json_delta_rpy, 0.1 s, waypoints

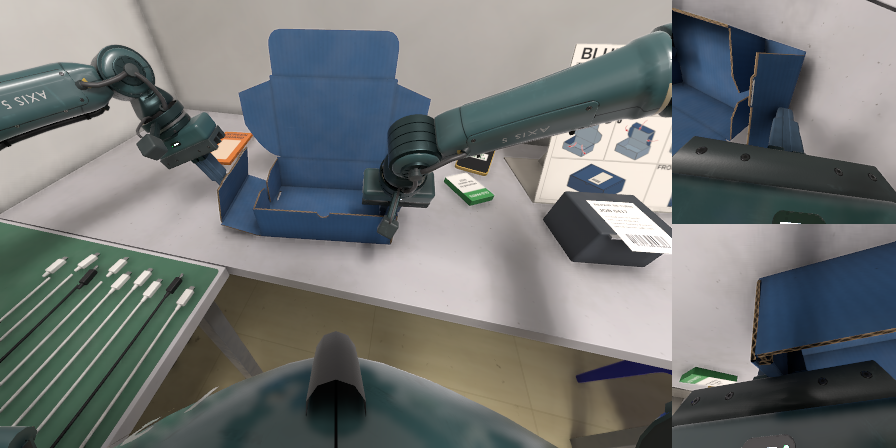R 494 -104 20, 44 -4 -90, 9 100 0, 9. L 521 216 68, 6 -39 -92, 6 92 -39, 0. Base. Head 0 45. Camera 110 0 364, 71 0 -71, 0 -100 0

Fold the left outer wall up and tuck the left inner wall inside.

{"right": {"position": {"x": 1.6, "y": 0.1, "z": -2.6}, "rotation": {"roll": -0.1, "pitch": -0.9, "yaw": 0.1}, "grip": 0.00}, "left": {"position": {"x": -2.7, "y": -32.8, "z": 26.6}, "rotation": {"roll": -0.2, "pitch": 0.0, "yaw": 0.0}, "grip": 0.14}, "base": {"forward": 0.1, "left": 0.1, "turn_left": 0.0}, "head": {"pan": 0.3, "tilt": 0.0}}
